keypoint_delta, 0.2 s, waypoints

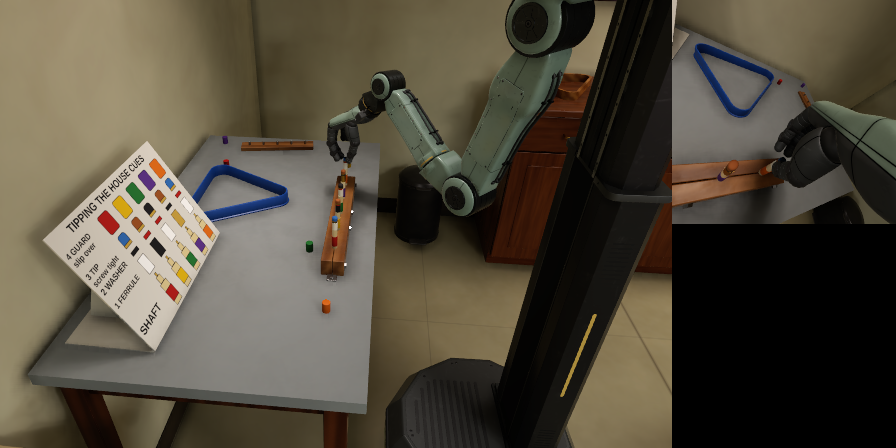R 27 628 1297, 0 100 0, -77 0 63, 16, tips 19 38 149, 30 72 150, 8 74 150, -14 50 76. Base. Camera 767, 0 55 83, 100 -1 0

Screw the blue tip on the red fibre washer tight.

R500500499497500503504500498t500502500i500500500m500499500r500499503 B500500500
